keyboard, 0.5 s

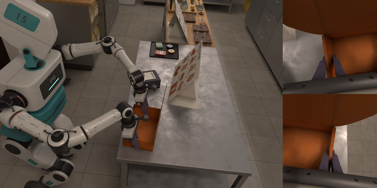R 28 1000 711, 26 96 -5, -21 0 -98, 9. L 80 988 938, 25 97 -7, -22 -1 -97, 25. Base. Camera 1023, 3 67 74, 100 -5 0

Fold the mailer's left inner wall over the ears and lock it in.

R> x9 L> r3 w1 x12
